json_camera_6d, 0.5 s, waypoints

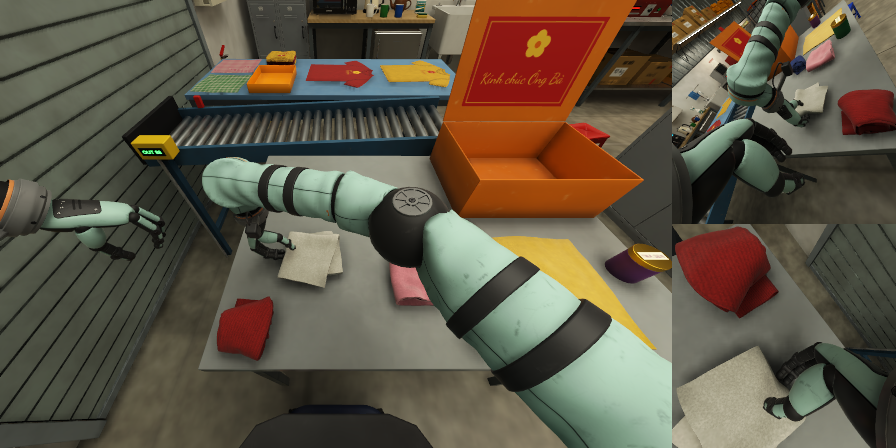R -116 61 516, 70 43 57, -71 47 51, 28, tips 13 19 104, 17 60 105, 3 60 105. L -312 38 364, -1 64 77, -77 49 -41, 26, tips 13 -20 104, 17 -59 105, 3 -59 105. Base. Head 0 36. Camera 473, 0 -64 -77
{"right": {"position": [-0.116, 0.061, 0.516], "rotation": [0.050, 0.769, -0.638, -0.715, 0.474, 0.515], "gripper": 0.028, "thumb": [0.013, 0.019, 0.104], "index": [0.017, 0.060, 0.105], "middle": [0.003, 0.060, 0.105]}, "left": {"position": [-0.312, 0.038, 0.364], "rotation": [0.643, 0.593, -0.485, -0.766, 0.492, -0.413], "gripper": 0.026, "thumb": [0.013, -0.020, 0.104], "index": [0.017, -0.059, 0.105], "middle": [0.003, -0.059, 0.105]}, "base": [0.000, 0.000, 0.000], "head": [0.001, 0.621]}

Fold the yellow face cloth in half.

{"right": {"position": [-0.138, 0.058, 0.510], "rotation": [0.042, 0.768, -0.639, -0.826, 0.387, 0.410], "gripper": 0.029, "thumb": [0.013, 0.019, 0.104], "index": [0.018, 0.060, 0.105], "middle": [0.003, 0.060, 0.105]}, "left": {"position": [-0.312, 0.038, 0.364], "rotation": [0.643, 0.593, -0.485, -0.766, 0.492, -0.413], "gripper": 0.027, "thumb": [0.013, -0.020, 0.104], "index": [0.017, -0.059, 0.105], "middle": [0.003, -0.059, 0.105]}, "base": [0.000, -0.001, 0.000], "head": [0.001, 0.627]}
